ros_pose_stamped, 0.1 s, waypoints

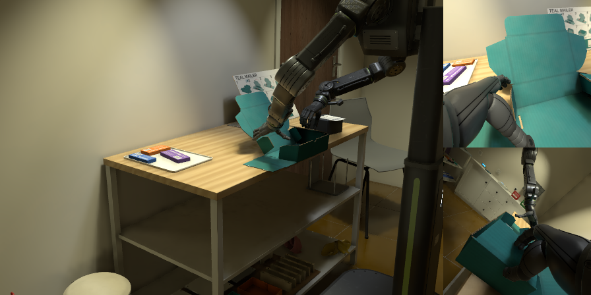R 403 -100 892, 1 31 -95, 3 95 31, 45, tips 13 11 105, 18 68 105, 4 68 105, -11 68 102, -23 69 92. L 445 126 879, 0 -58 -81, -100 -7 5, 81, tips 13 32 89, 18 -110 90, 3 -111 90, -11 -111 88, -26 -105 70. Base. Camera -521 1587 1339, 62 -73 -27, -76 -64 -1
right_pose: {position: {x: 0.4028, y: -0.0998, z: 0.8917}, orientation: {x: 0.015, y: 0.987, z: 0.159, w: 0.005}}
right_gripper: {position: 0.0446}
right_thumb: {thumb_x: 0.0128, thumb_y: 0.0107, thumb_z: 0.1046}
right_index: {index_x: 0.0176, index_y: 0.0681, index_z: 0.1053}
right_middle: {middle_x: 0.0040, middle_y: 0.0677, middle_z: 0.1054}
right_ring: {ring_x: -0.0110, ring_y: 0.0682, ring_z: 0.1021}
right_little: {little_x: -0.0230, little_y: 0.0693, little_z: 0.0917}
left_pose: {position: {x: 0.4450, y: 0.1256, z: 0.8788}, orientation: {x: 0.700, y: -0.645, z: 0.208, w: 0.225}}
left_gripper: {position: 0.0806}
left_thumb: {thumb_x: 0.0127, thumb_y: 0.0315, thumb_z: 0.0893}
left_index: {index_x: 0.0175, index_y: -0.1099, index_z: 0.0896}
left_middle: {middle_x: 0.0032, middle_y: -0.1108, middle_z: 0.0904}
left_ring: {ring_x: -0.0107, ring_y: -0.1113, ring_z: 0.0877}
left_little: {little_x: -0.0257, little_y: -0.1047, little_z: 0.0704}
base: {forward: 0.0000, left: 0.0000, turn_left: 0.000}

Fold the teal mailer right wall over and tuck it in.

right_pose: {position: {x: 0.4018, y: -0.1006, z: 0.8911}, orientation: {x: 0.015, y: 0.987, z: 0.158, w: 0.004}}
right_gripper: {position: 0.0445}
right_thumb: {thumb_x: 0.0123, thumb_y: 0.0105, thumb_z: 0.1043}
right_index: {index_x: 0.0181, index_y: 0.0677, index_z: 0.1057}
right_middle: {middle_x: 0.0042, middle_y: 0.0688, middle_z: 0.1060}
right_ring: {ring_x: -0.0102, ring_y: 0.0693, ring_z: 0.1022}
left_pose: {position: {x: 0.4451, y: 0.1255, z: 0.8792}, orientation: {x: 0.700, y: -0.645, z: 0.208, w: 0.225}}
left_thumb: {thumb_x: 0.0131, thumb_y: 0.0307, thumb_z: 0.0899}
left_index: {index_x: 0.0176, index_y: -0.1099, index_z: 0.0896}
left_middle: {middle_x: 0.0027, middle_y: -0.1114, middle_z: 0.0903}
left_ring: {ring_x: -0.0107, ring_y: -0.1115, ring_z: 0.0876}
left_little: {little_x: -0.0259, little_y: -0.1054, little_z: 0.0693}
base: {forward: 0.0001, left: -0.0001, turn_left: 0.000}
